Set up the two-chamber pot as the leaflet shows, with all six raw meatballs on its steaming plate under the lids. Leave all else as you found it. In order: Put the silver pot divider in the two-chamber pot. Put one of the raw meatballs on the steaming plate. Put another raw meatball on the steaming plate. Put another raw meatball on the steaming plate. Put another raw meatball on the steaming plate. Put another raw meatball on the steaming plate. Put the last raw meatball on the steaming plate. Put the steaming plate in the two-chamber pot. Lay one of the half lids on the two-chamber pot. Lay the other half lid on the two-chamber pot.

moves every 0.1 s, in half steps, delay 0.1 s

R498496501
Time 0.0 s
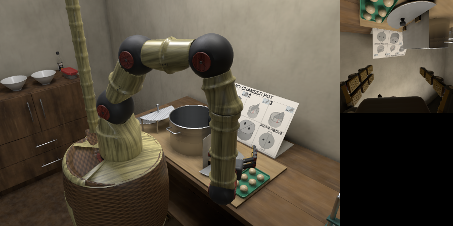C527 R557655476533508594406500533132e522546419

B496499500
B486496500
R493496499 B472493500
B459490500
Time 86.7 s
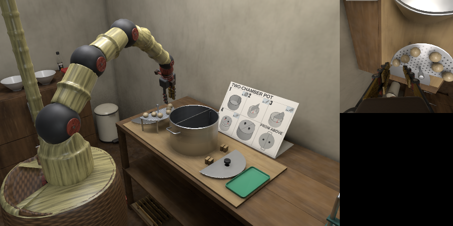C527 R492670629503594535442530425042e452551522

R470480477486446467500
R465486475486446467500
R462488474486446467500
R460490473484446468500
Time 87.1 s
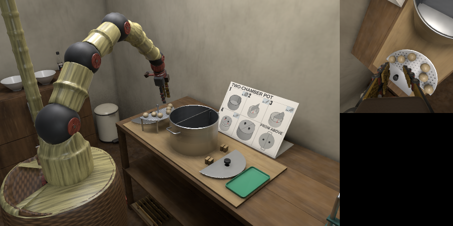C527 R486667625514595529484531406042e445545521

R460492473484446468500
R461490475486446467500
R460490473486446467500
R462490474487448469500
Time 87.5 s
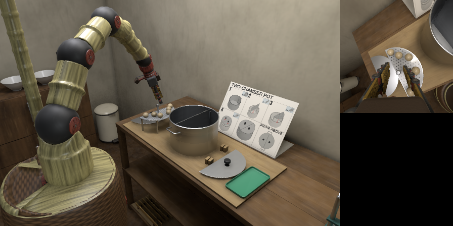C527 R477666620526593526529518406042e436539519

R466490477487452470500
R476496483488462477500
R486504489492472484500
R496504496496484491500
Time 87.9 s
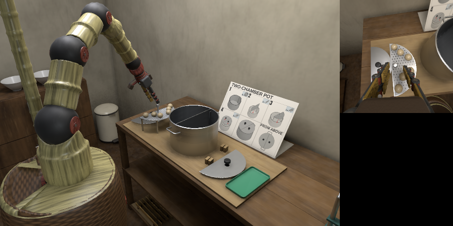C527 R471665617535589528559502419042e429535517

R498500496498494496500
hold
hold
hold
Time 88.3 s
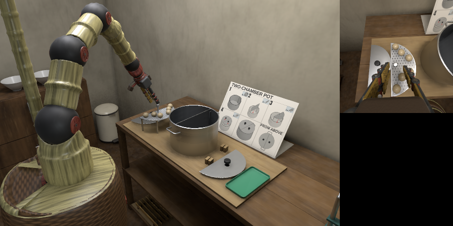C527 R470666617536589529563499423042e428535517

hold
hold
R498494496
hold
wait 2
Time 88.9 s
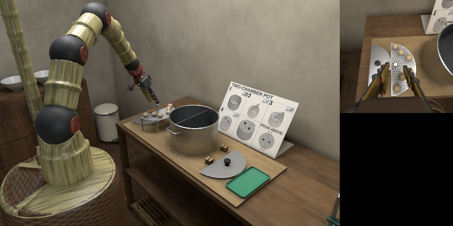C527 R470666616536589529563500422042e428535517

R504510503
R509522509
R512530510
R512528510
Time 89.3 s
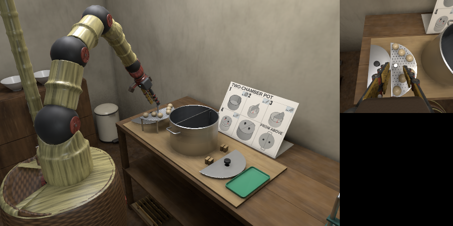C527 R472669618536589528563499422042e429538519

R511526508501498502500
R507522505
R504510503
hold
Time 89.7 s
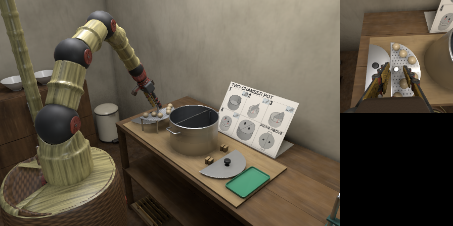C527 R474675620535589529564500423042e431543522

hold
R498496496500500500460
hold
hold
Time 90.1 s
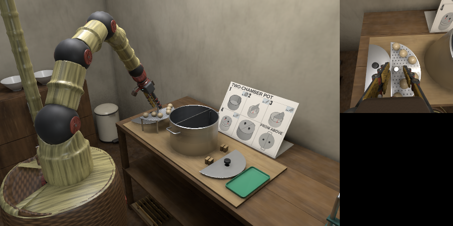C527 R474676620535589528564500423042e431543522

hold
hold
hold
hold
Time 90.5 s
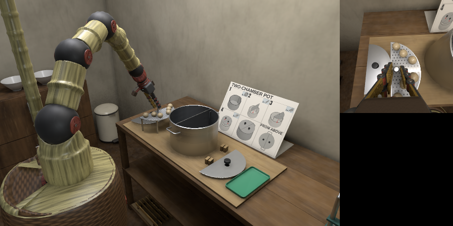C527 R474676620535589528564500423019e431543522

hold
hold
hold
R501492497
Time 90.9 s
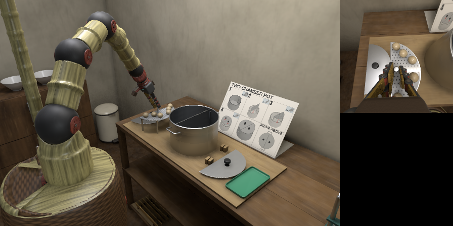C527 R474676620535589528564500423017e431543522

R498478496
R498460496
R499436498
R500418496
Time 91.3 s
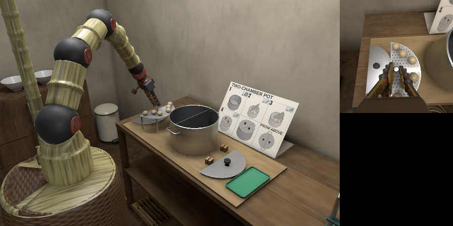C527 R474671620534589529564500423017e431541521

R499404498
R498400496
R498398496
R499396498
